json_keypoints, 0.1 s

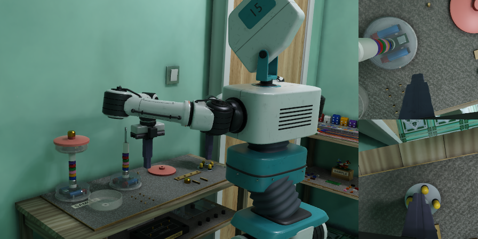R 492 -122 59, 0 0 -100, -98 18 0, 0. L 419 260 107, 0 0 -100, 0 -100 0, 0. Base. Camera -855 1059 621, 78 -58 -21, -59 -81 3
{"right": {"points": [491.7, -122.0, 179.2, 501.4, -123.8, 59.2, 481.8, -120.2, 59.2]}, "left": {"points": [419.5, 259.8, 227.1, 419.4, 249.9, 107.1, 419.5, 269.9, 107.1]}, "base": [0.0, 0.0, 0.000]}

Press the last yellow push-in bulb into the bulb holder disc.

{"right": {"points": [508.0, -109.7, 179.2, 518.1, -111.4, 59.2, 498.0, -107.8, 59.2]}, "left": {"points": [419.8, 260.0, 226.6, 419.6, 249.9, 106.6, 419.6, 269.9, 106.6]}, "base": [-0.1, 0.0, 0.000]}
